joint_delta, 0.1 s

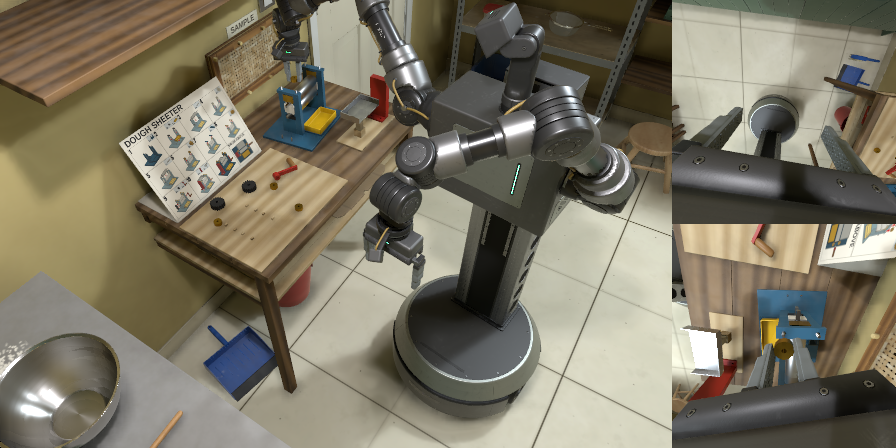R joints 21 138 -81 89 -40 45 -142, 36 -779 252, 0 0 -100, 49 -87 0, 26. L joints 142 -9 -136 84 -38 57 -172, 528 7 329, 0 0 -100, 0 -100 0, 110. Torso joints 690. Base. Camera 1096 407 1213, -49 -48 -73, -66 75 -5

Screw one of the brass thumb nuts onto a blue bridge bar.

R510489492506505483505475 L500499500499500500500500 B500500500
